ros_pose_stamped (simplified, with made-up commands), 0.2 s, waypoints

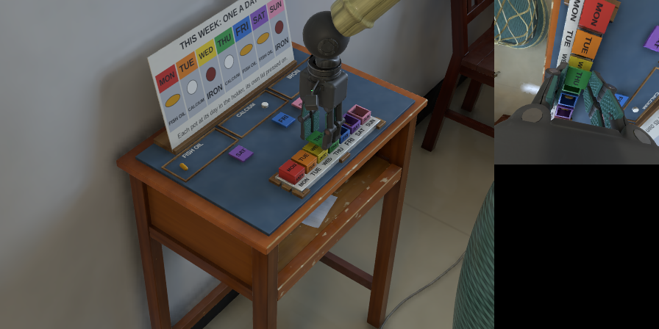R 596 -65 871, 0 0 -100, 100 6 0, 39. Camera -178 977 1929, 51 -55 -66, -74 -68 -1
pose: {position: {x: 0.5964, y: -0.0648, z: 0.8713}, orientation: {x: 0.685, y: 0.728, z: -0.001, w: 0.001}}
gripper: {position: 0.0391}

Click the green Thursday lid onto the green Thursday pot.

pose: {position: {x: 0.5974, y: -0.0915, z: 0.8642}, orientation: {x: 0.690, y: 0.724, z: 0.001, w: -0.003}}
gripper: {position: 0.0312}
